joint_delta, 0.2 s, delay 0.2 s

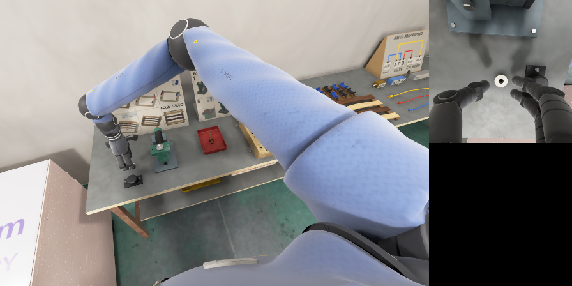R joints 90 -9 -124 71 -58 13 -8, 760 230 56, -3 0 -100, -100 -1 3, 43, tips 0 -34 177, 15 32 178, -15 32 178. Torso joints 843. Base. Head -17 51. Camera 131 -23 853, 60 -18 -78, -29 -96 0

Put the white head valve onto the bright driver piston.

R468499509474491479479494t500504500i500495500m500496500 B500500500
